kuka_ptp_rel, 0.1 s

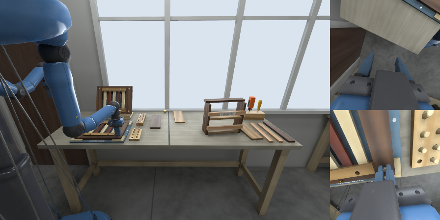R joints 34 -7 105 0 -97 -21, 339 -392 47, 0 0 -100, -23 -97 0, 10. L joints -10 46 71 0 -113 -80, 671 113 291, 6 -1 -100, -100 -1 -6, 63. Torso joints 806. Base. Camera -696 -516 648, 90 -21 -38, -23 -97 0

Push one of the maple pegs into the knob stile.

R: PTP_REL {A1 0.00, A2 -0.05, A3 0.07, A4 0.00, A5 -0.01, A6 0.00}
R: GRIP(23.5)
L: PTP_REL {A1 0.01, A2 -0.05, A3 0.13, A4 0.01, A5 -0.06, A6 -0.01}
